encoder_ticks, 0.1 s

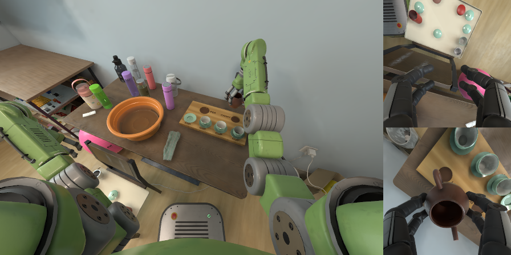R joints 5 49 46 17 122 145 4, 665 -259 900, 1 1 -100, -38 92 1, 72, tips 18 -45 146, 18 44 147, -18 43 147, -18 -44 147. L joints 52 3 86 26 116 152 -29, 370 563 846, 0 2 -100, 6 100 2, 52, tips 19 34 146, 18 -34 146, -18 -34 147, -18 34 146. Torso joints 547. Base. Head 0 53. Camera 103 -12 1385, 60 1 -80, 0 -100 -1
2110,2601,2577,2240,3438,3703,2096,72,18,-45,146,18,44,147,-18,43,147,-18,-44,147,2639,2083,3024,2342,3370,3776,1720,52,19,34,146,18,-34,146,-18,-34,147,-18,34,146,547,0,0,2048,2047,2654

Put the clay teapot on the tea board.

2109,2600,2581,2238,3436,3705,2094,57,19,-37,147,19,31,146,-17,30,146,-17,-29,146,2640,2082,3026,2341,3370,3778,1718,52,19,34,146,18,-35,146,-18,-35,147,-18,34,146,547,17,38,2084,2047,2654
